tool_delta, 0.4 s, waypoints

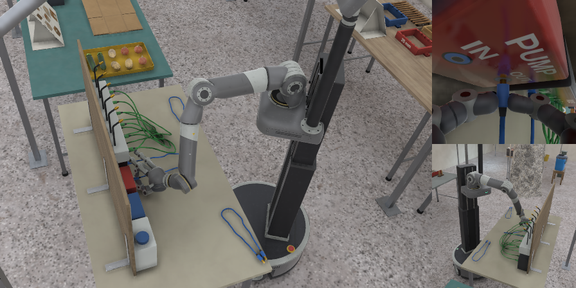R -226 1596 1236, -83 43 36, -20 -83 52, 8, tips 0 -18 157, 30 113 167, 0 13 159, -30 114 165. Base. Camera 2454, 7 73 68, 100 -9 0

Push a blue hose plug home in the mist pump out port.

R503499501500500500492t500517489i500495503m500473482r500487508 B500500500
